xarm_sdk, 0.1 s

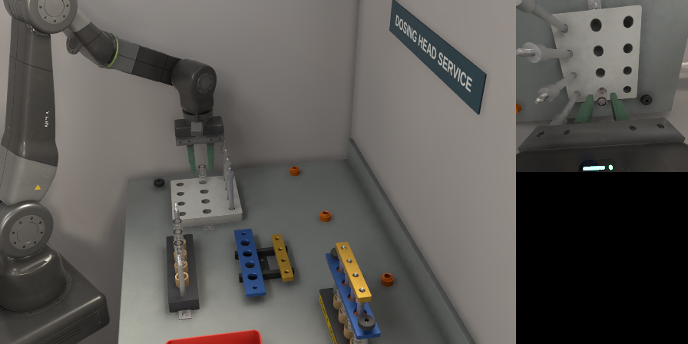R 500 -47 65, 0 0 -100, -83 56 0, 31. Camera -255 -1082 809, 58 64 -51, 73 -68 -2
arm.set_servo_cartesian([499.6, -47.2, 65.4, 180.0, -0.2, -124.2])
arm.set_gripper_position(240)

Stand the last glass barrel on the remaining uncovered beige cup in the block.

arm.set_servo_cartesian([499.4, -47.5, 63.0, 180.0, -0.1, -124.2])
